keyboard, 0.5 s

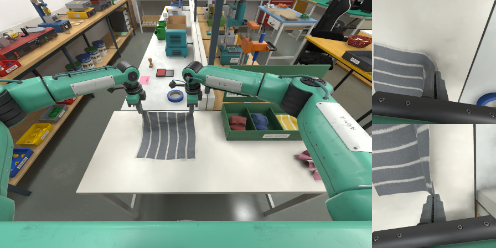R 28 502 529, -1 100 0, 0 0 100, 2. L -232 502 528, 0 100 0, 0 0 100, 2. Base. Head 0 49. Camera 632, 0 75 66, 100 0 0

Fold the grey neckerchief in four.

R> d1 r8 s38 i3 z3 L> r9 s39 i3 x2
